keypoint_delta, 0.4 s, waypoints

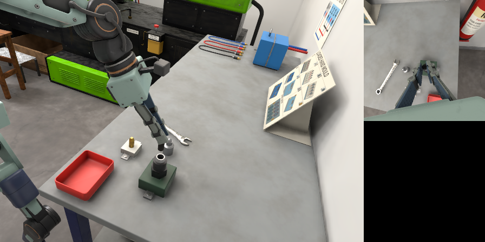R 3 374 439, 48 87 0, -1 1 -100, 14. Camera 1413, 9 60 80, 99 -14 0

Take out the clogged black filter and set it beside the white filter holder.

R443515523499500490501499518
